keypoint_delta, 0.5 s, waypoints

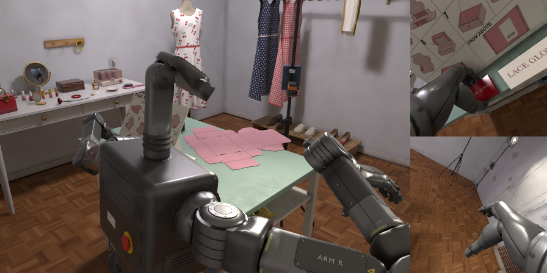R 400 472 729, 25 97 7, 93 -26 25, 96, tips 15 -12 123, 21 106 124, 4 106 125, -13 107 122, -28 104 102. L -402 699 1487, 0 100 0, -71 0 -70, 50, tips 16 -14 125, 21 -79 125, 4 -78 125, -12 -78 122, -27 -75 109. Base. Camera 1516, 0 37 93, 100 0 0

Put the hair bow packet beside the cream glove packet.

R500500500t500500500 L500501500495500494506499506t500504500i500496500m500496500r500495500l500495500 B500500500
